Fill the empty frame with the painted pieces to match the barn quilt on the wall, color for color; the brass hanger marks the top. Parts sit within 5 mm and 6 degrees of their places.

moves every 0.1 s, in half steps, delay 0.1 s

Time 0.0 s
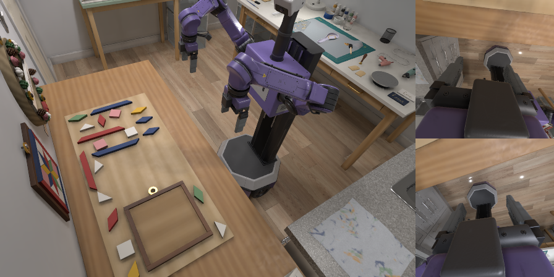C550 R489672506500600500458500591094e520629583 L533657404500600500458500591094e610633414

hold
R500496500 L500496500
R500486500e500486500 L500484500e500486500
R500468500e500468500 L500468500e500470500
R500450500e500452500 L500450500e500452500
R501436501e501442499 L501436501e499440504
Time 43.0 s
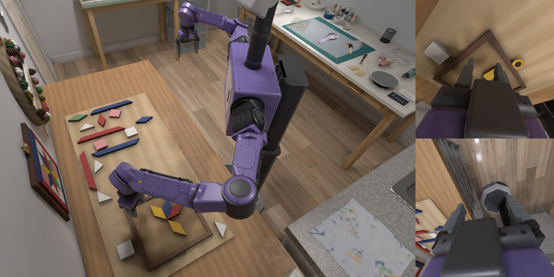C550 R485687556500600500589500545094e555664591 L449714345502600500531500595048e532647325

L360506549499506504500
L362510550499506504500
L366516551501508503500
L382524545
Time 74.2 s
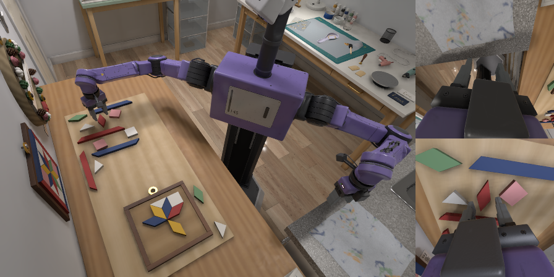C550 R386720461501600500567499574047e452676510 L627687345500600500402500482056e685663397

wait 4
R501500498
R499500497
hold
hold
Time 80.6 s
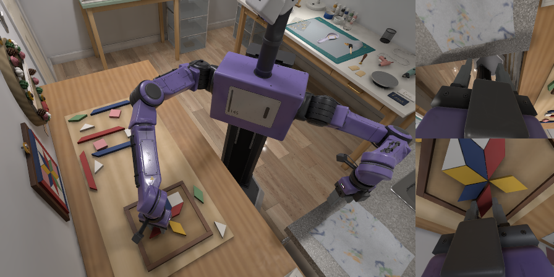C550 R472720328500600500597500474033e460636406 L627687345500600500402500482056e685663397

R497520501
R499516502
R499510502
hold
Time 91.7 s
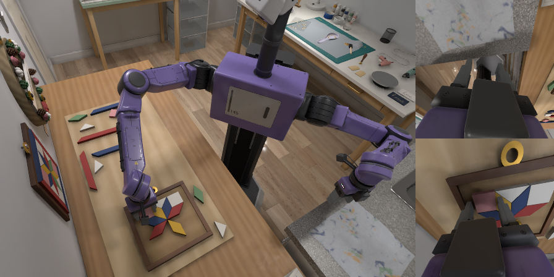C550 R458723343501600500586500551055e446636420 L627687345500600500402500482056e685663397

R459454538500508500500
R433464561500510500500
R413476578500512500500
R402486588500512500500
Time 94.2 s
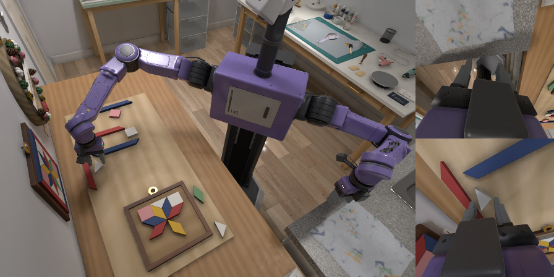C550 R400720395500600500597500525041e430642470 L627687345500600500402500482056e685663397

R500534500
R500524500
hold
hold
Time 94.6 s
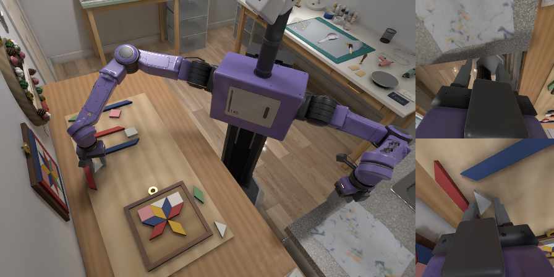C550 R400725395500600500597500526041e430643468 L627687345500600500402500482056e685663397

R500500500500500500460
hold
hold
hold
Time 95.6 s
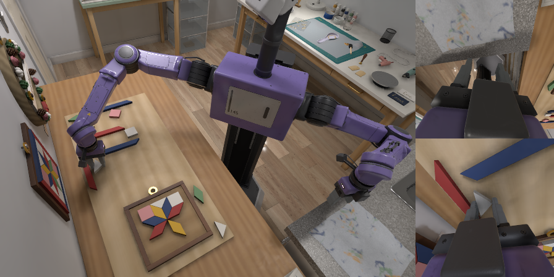C550 R400724395500600500597500526033e430642469 L627687345500600500402500482056e685663397

R563450433500490500500
R583464416500490500500
R595478404500488500500
R599488397500488500500
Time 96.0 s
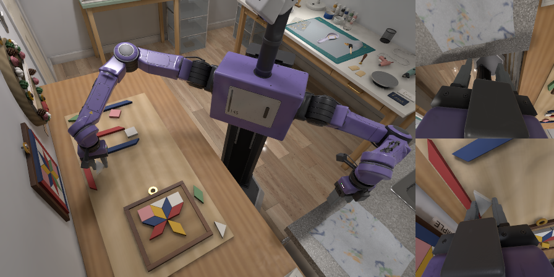C550 R408716387500600500595500530033e431638464 L627687345500600500402500482056e685663397

R601494396498488499500
R601498396499488497500
R601500396499490497500
R601500396498490499500
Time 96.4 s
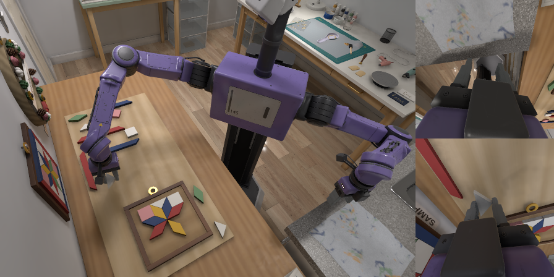C550 R423714371500600500593500536033e433633450 L627687345500600500402500482056e685663397

R601502396498490499500
R601502396498488499500
R602504394498488499500
R602506394498488499500
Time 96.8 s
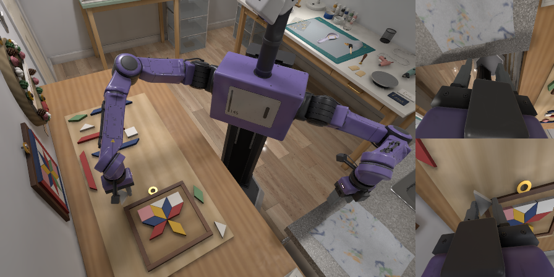C550 R439714355500600501591500541033e439632434 L627687345500600500402500482056e685663397

R600510393498488499500
R599516397498490499500
R585524410498490499500
R570528429497490501500
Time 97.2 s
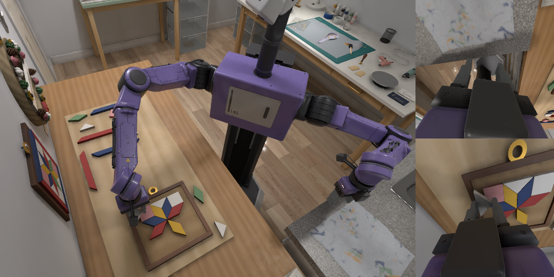C550 R454716338501600501588499547033e449634417 L627687345500600500402500482056e685663397

R541524456
R520514476
hold
hold
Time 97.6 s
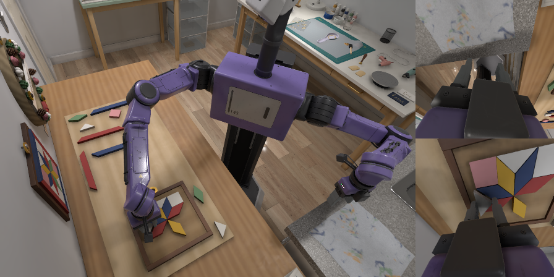C550 R463720329500600500586500550033e456638409 L627687345500600500402500482056e685663397

hold
hold
R500508500
R500514500
R502520501
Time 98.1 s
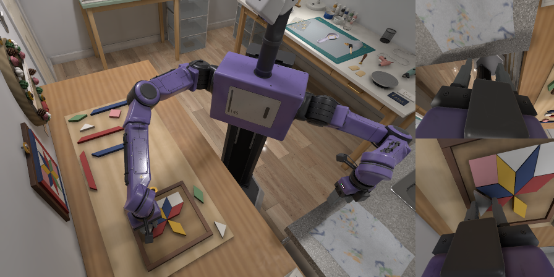C550 R463720329500600500586500551033e456638409 L627687345500600500402500482056e685663397

R504520502
R504516502
R503510504
hold
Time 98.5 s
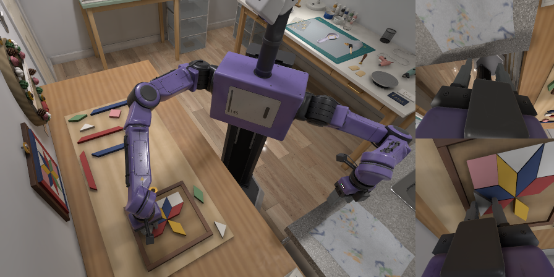C550 R464723329500600500586500550033e456640408 L627687345500600500402500482056e685663397

R499502502500500500510
R500500500500500500507
hold
hold
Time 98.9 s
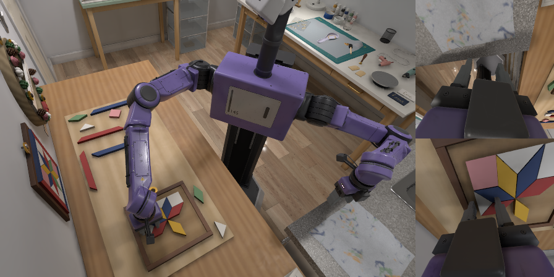C550 R464724329500600500586500550040e456640408 L627687345500600500402500482056e685663397

R500500500
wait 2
R500480500
R503462504
R520450518500508500500
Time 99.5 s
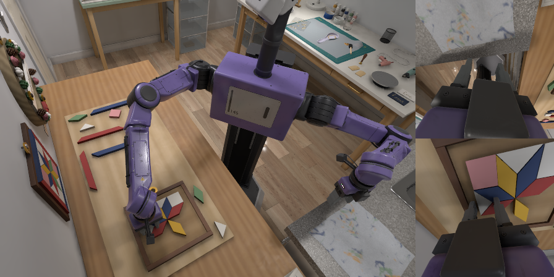C550 R464723329500600500586500550040e456640408 L627687345500600500402500482056e685663397

R543454541500516500500
R569464564500522500500
R588476585501524498500
R601488595501526498500
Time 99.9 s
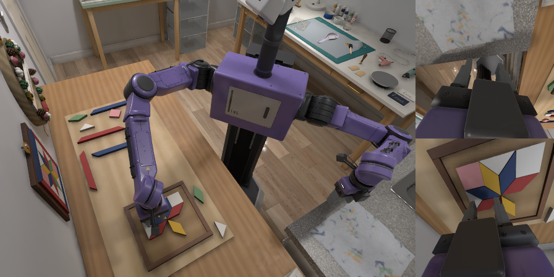C550 R470716335500600499590500544040e454634412 L627687345500600500402500482056e685663397

R607496600501526498500
R609502601503528499500
R608506603503526499500
R608510603503526499500
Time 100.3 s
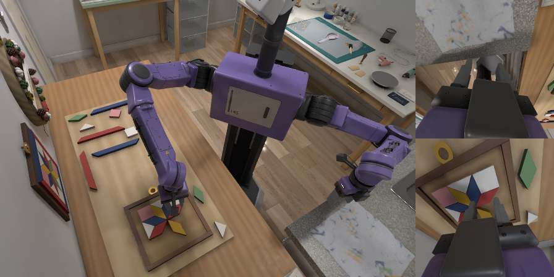C550 R487715350500600499595500531040e450628418 L627687345500600500402500482056e685663397

R605514600501526498500e506480505
R593522587501526498500e511488496
R574528571501522498500e512496488
R547524545503516499500e508504488
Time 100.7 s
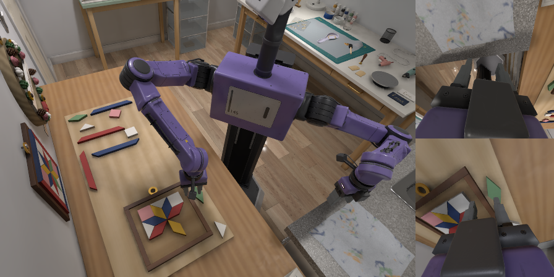C550 R502717365500600499599500517040e450625420 L627687345500600500402500482056e685663397

hold
R509506509
hold
R501500503500500500500
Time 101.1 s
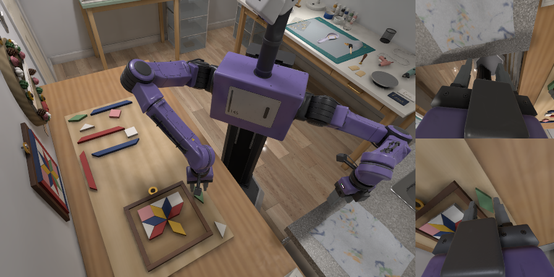C550 R507720369500600500599500512040e451625419 L627687345500600500402500482056e685663397

hold
hold
R501516498
R501532498500502500500
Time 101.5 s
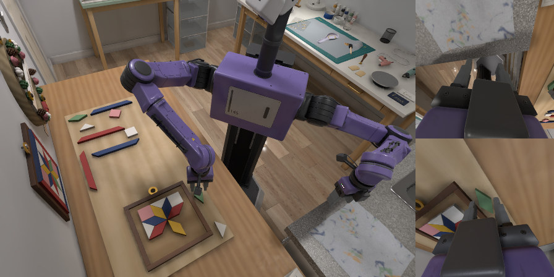C550 R507720369500600500599500512040e451625419 L627687345500600500402500482056e685663397

R503540499
R500536500
R500522500
hold
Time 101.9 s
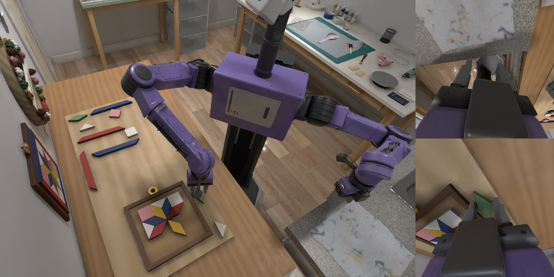C550 R507725369500600500599500511040e452628417 L627687345500600500402500482056e685663397

hold
R500502500500500500460
hold
hold
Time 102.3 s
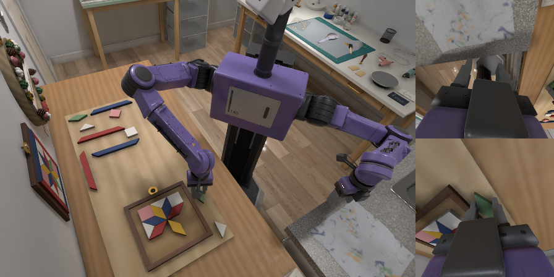C550 R507726369500600500599500511034e452628416 L627687345500600500402500482056e685663397

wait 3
R500480500
R497462496
R484444477498508499500
R470440452500516500500
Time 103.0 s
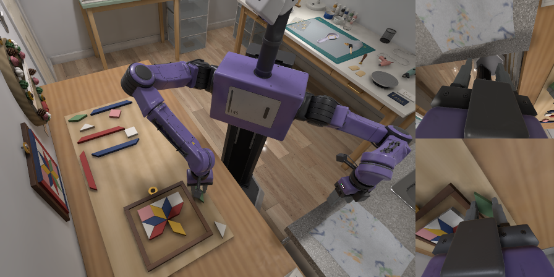C550 R507723369500600500599500511033e452627417 L627687345500600500402500482056e685663397

R448450419500524500500
R433466395500528500500
R424484381500528500500
R420496375500528500500
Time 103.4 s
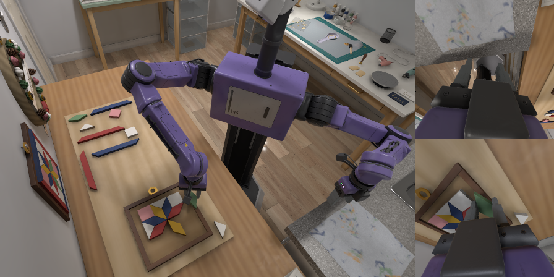C550 R499716357501600500600499499033e452626418 L627687345500600500402500482056e685663397

R419504374499528502500
R420512375497528501500
R430522391497528501500
R444528413497524501500
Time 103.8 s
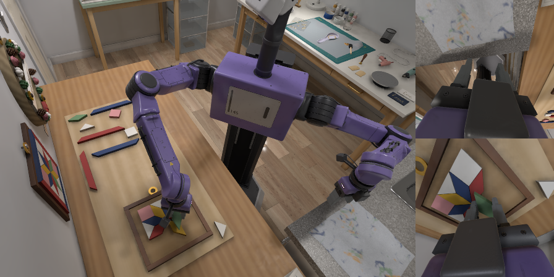C550 R487716337501600501599499484033e456631411 L627687345500600500402500482056e685663397

R464526445497518501500
R481516471
hold
hold
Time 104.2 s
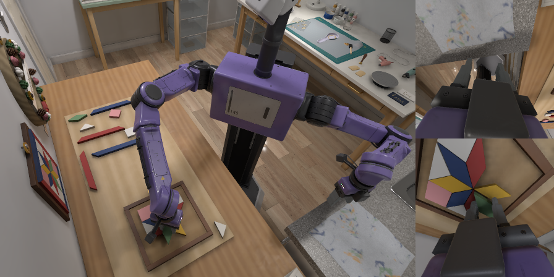C550 R481720329501600500597499475033e461637405 L627687345500600500402500482056e685663397

hold
hold
R500508500
R500514500
R500520504
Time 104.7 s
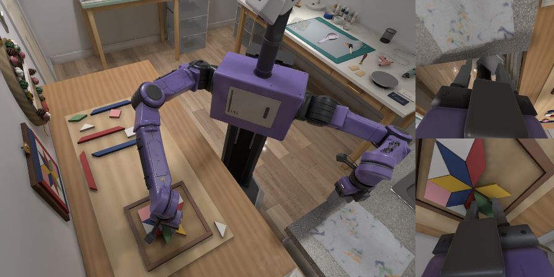C550 R481720328500600499597499474033e461637405 L627687345500600500402500482056e685663397

R499518506
R499516506
hold
R498506504
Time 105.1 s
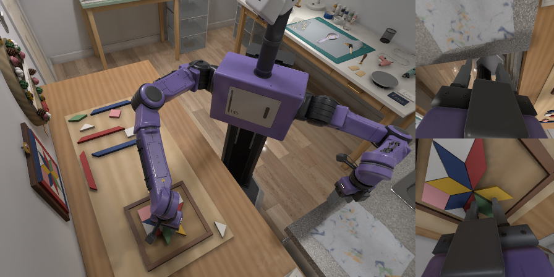C550 R481723329500600499597499474033e460638405 L627687345500600500402500482056e685663397

R499504502500498500510
R499502502500498500507
hold
hold
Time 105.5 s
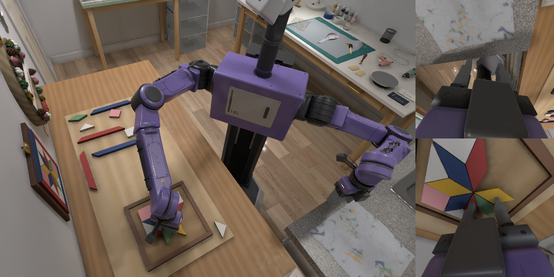C550 R481724329500600499597499475042e460639405 L627687345500600500402500482056e685663397

hold
hold
R500480500
R498462504500502500496
R485450522500510500500
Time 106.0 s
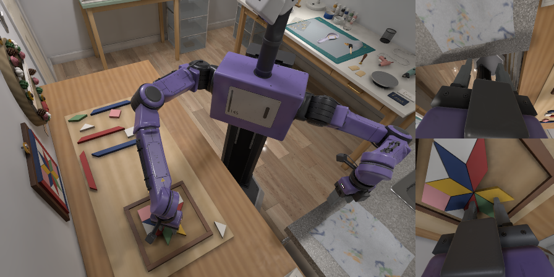C550 R481723329500600499597499475040e460639405 L627687345500600500402500482056e685663397

R468454544500518500500
R445464573500524500500
R428476594500526500500
R418486609502528501500
